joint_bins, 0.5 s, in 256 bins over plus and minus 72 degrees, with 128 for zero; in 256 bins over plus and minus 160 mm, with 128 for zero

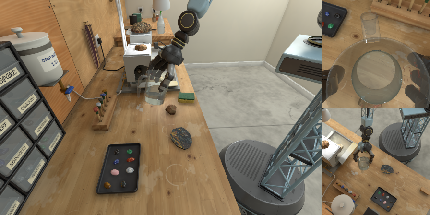R joints -14 42 31 115 16 -2 44, 573 515 169, 20 53 -82, 90 -44 -6, 106, tips 0 -63 176, 30 57 178, 0 66 178, -30 62 178. Torso joints 660. Camera 111 973 530, 54 -56 -63, -73 -68 -2

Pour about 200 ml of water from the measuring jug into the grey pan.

159 140 152 130 110 133 112 153 128 128 128 128 128 128 128 128 128 128 128 128 128
